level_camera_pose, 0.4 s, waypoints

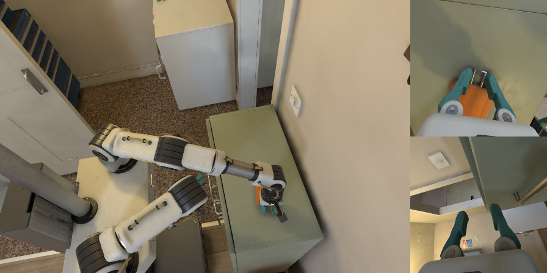R -130 946 424, 65 0 76, 0 100 0, 40. L 120 936 293, -1 98 -18, -100 0 3, 23. Camera 950, -10 83 55, 99 12 0
R468737356565500576500600500040 L530734323499598482400500503023

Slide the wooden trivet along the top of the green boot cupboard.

L530735331508598484410500456020
